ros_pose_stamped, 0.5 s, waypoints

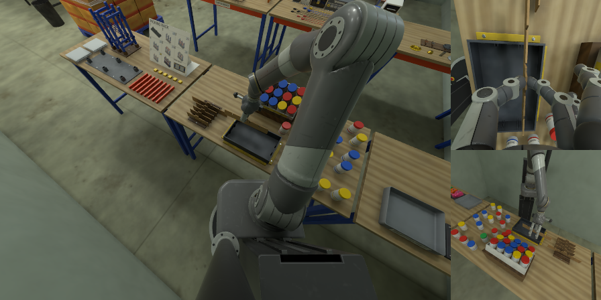R 584 32 141, 12 6 -99, 84 -54 7, 0, tips 0 -11 175, 30 94 176, 0 9 177, -30 95 176. Base. Camera 3 157 858, 45 0 -89, 0 -100 0
pose: {position: {x: 0.5842, y: 0.0317, z: 0.1412}, orientation: {x: 0.875, y: 0.479, z: 0.068, w: 0.003}}
gripper: {position: 0.0000}
thumb: {thumb_x: 0.0000, thumb_y: -0.0112, thumb_z: 0.1751}
index: {index_x: 0.0303, index_y: 0.0939, index_z: 0.1759}
middle: {middle_x: 0.0000, middle_y: 0.0091, middle_z: 0.1775}
ring: {ring_x: -0.0303, ring_y: 0.0954, ring_z: 0.1757}
base: {forward: 0.0000, left: 0.0000, turn_left: 0.000}

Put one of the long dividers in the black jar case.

pose: {position: {x: 0.5213, y: -0.0320, z: 0.1251}, orientation: {x: 0.875, y: 0.480, z: 0.065, w: 0.014}}
gripper: {position: 0.0003}
thumb: {thumb_x: 0.0000, thumb_y: 0.0055, thumb_z: 0.1672}
index: {index_x: 0.0303, index_y: 0.0940, index_z: 0.1758}
middle: {middle_x: 0.0000, middle_y: -0.0177, middle_z: 0.1627}
ring: {ring_x: -0.0303, ring_y: 0.0950, ring_z: 0.1759}
